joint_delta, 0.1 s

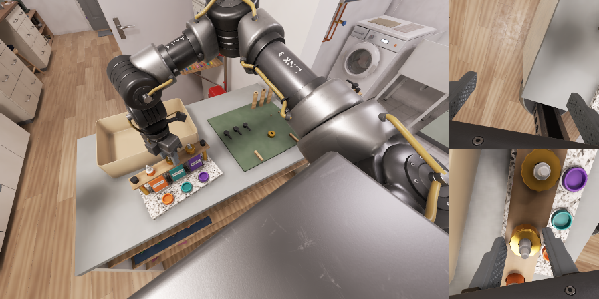R joints 106 8 -110 104 -69 12 69, 477 -63 141, 0 0 -100, -90 -44 0, 44. L joints 132 39 -131 101 -72 28 145, 523 357 268, 0 0 -100, 0 -100 0, 110. Torso joints 797. Base. Head -34 53. Camera 112 -41 605, 50 -34 -80, -56 -83 0

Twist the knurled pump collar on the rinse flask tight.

R500501501501499500503505 B500500500
